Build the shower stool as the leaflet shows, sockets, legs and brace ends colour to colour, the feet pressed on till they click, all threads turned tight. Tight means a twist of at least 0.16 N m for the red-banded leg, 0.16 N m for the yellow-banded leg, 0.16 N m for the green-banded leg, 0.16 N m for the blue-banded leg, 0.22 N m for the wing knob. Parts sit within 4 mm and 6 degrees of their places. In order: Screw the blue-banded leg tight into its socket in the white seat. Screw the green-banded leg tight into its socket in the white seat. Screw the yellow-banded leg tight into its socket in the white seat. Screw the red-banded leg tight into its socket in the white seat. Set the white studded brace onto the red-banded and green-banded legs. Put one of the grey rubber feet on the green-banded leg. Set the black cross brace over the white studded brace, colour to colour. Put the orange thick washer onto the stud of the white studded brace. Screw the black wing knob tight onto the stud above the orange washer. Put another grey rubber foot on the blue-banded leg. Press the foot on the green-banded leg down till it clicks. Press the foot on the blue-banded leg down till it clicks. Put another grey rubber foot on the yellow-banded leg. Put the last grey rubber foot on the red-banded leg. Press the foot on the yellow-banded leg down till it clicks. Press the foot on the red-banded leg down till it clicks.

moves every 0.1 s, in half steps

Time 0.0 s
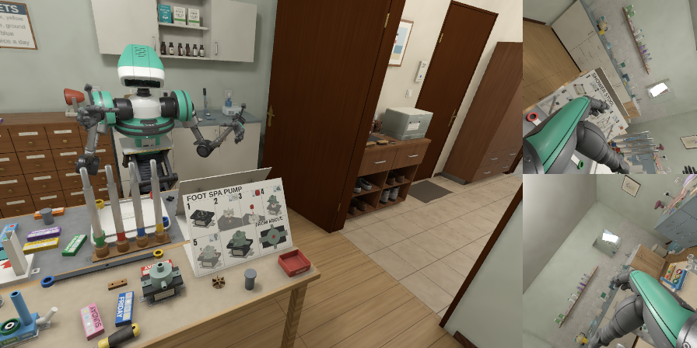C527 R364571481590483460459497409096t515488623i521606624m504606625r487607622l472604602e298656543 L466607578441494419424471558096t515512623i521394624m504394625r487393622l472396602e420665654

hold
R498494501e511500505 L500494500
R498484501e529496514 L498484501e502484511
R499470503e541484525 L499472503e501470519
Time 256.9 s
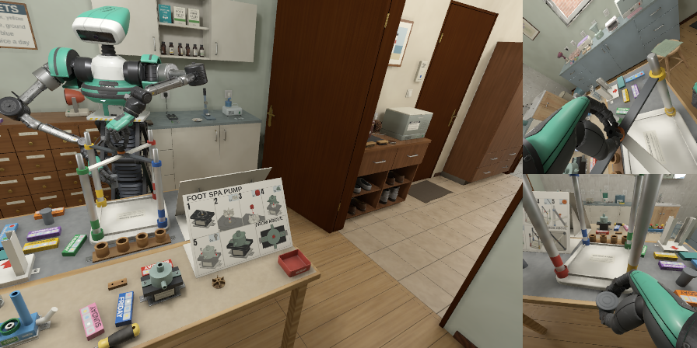C527 R325673543554582517529501404020t515527624i524562625m506563625r490543556l478542551e215597558 L368607496501600500570499571021t516471624i523435625m507436625r490457556l478459551e424543584

L500500500501592502500
L500500500501600502500e461528442
L500500500501606502500
L500500500501608502500
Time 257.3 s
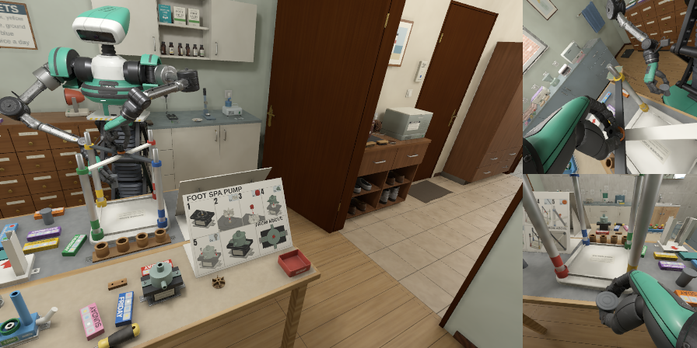C527 R325673543554582517529501404020t515527624i524562625m506563625r490543556l478542551e215597558 L368607496500600499600500500021t516471624i523435625m507436625r490457556l478459551e417550573

L500500500503608501500e415514417
Rt502519494m500493497 L500500500503608501500
L500498500503608501500
L500498500502608499500e394500436
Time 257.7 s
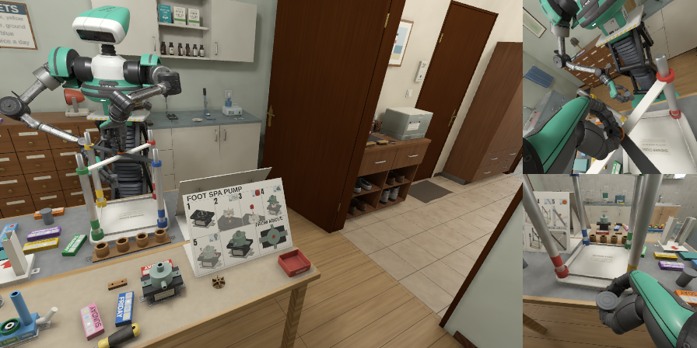C527 R325673543554582517529501404020t515527624i524562626m506563625r490543556l478542551e215597558 L368607497499600499572500431021t516471624i523435625m507436625r490457556l478459551e400552559

L500498500503586498500
L497498499503546498500
hold
L500498500t499479493
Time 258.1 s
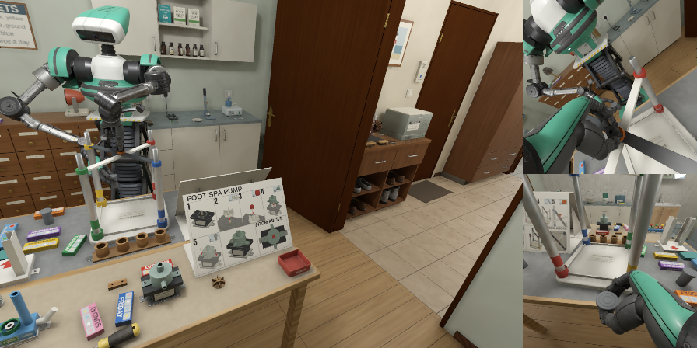C527 R325673543554582517529501404020t515527624i524562626m506563625r490543556l478542551e215597558 L368607497500600500549500413021t516471624i523435625m507436625r490457556l478459551e389552553

hold
Lt499489497i500506498m499505498
Lt501500500i500499500m500501500
Lt501501500m500499500
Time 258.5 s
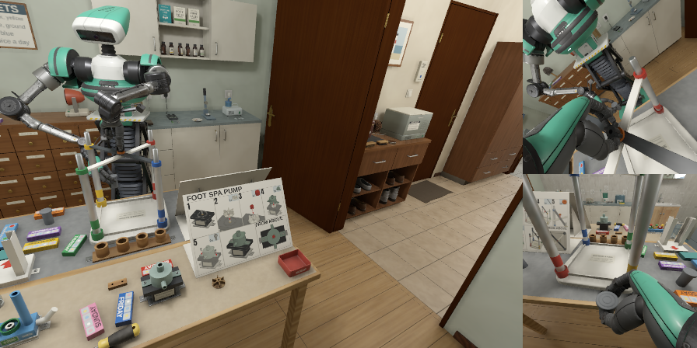C527 R325673543554582517529501404020t515527624i524562626m506563625r490543556l478542551e215597558 L368607497500600500549500413024t515473624i523433625m507435625r490457556l478459551e388552553

Lt501501500i500499500m500499500
Lt500501500i500498500m500498500
Lt500502500i500497500m500498500
Lt500509500i500491500m500490500r500502504l500500502
Lt500511500i500490500m499486499l500501503
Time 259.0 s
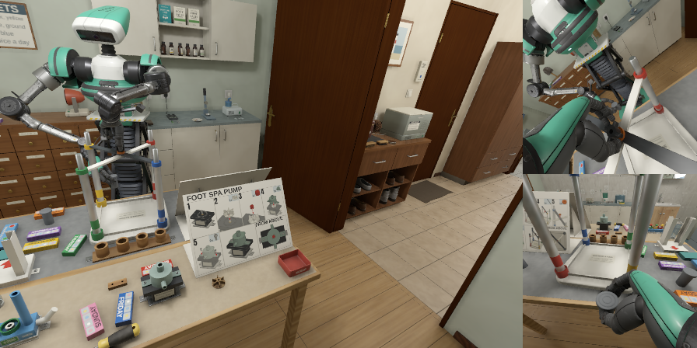C527 R325673542554582517529501404020t515528624i524562626m506563625r490543556l478542551e215597558 L368607496500600500549500413037t516479624i523426625m507427625r490458558l478459552e388552553

Li501493500m499491499r500502507l501502506
Lm500497500
Lr500500504l500500503
Lr500500502l500500502
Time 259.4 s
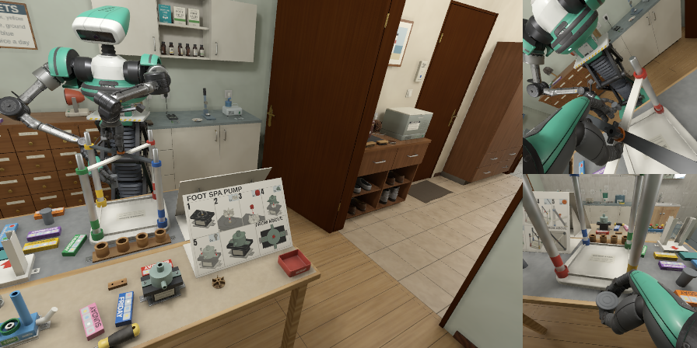C527 R325673543554582517529501404020t515528624i524562626m506563625r490543556l478542551e215597558 L368607496500600500549500413049t516485624i524422625m507421625r490460564l478460558e388552553

L500500500500478500500t499500500m500501500r500500502
L500500500500440500500r500500502
L501500502500410500500l501500501e587498543
L501500502498400501500
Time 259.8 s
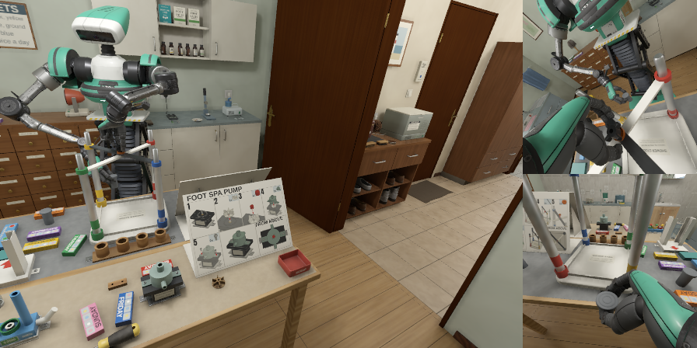C527 R325673542554582517529501404020t515528624i524562626m506563625r490543556l478542551e215597558 L367607496501600500576499435048t515485624i524422625m507422625r490460566l479461559e398552557

L501500502498396501500e597492569
L500496500499396503500
L499496498499396503500e579482577
L497502499498396501500
